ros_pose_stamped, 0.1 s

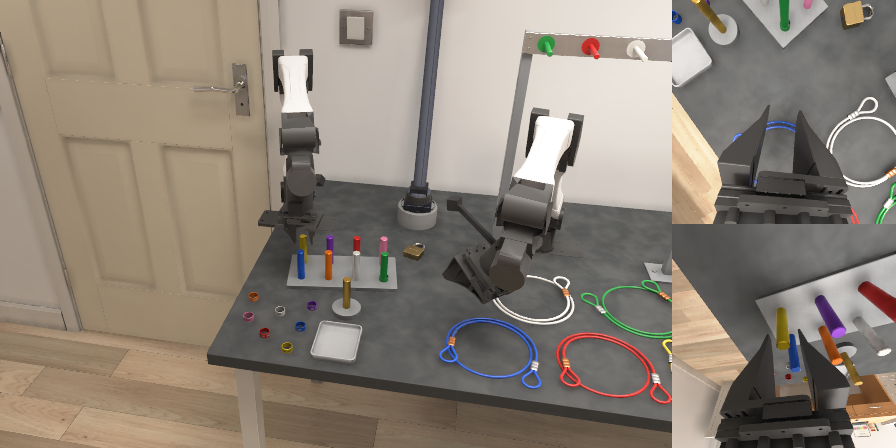R 253 -236 72, 20 2 -98, -5 100 1, 36. L 379 94 119, -26 -43 -87, -73 68 -12, 36. Camera 1351 49 797, -84 -16 -52, -19 98 0
right_pose: {position: {x: 0.2532, y: -0.2364, z: 0.0722}, orientation: {x: -0.022, y: 0.995, z: 0.008, w: 0.098}}
right_gripper: {position: 0.0357}
left_pose: {position: {x: 0.3788, y: 0.0936, z: 0.1187}, orientation: {x: 0.372, y: -0.891, z: 0.153, w: 0.209}}
left_gripper: {position: 0.0361}

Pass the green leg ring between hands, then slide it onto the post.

right_pose: {position: {x: 0.2584, y: -0.2348, z: 0.1075}, orientation: {x: -0.022, y: 0.994, z: 0.011, w: 0.108}}
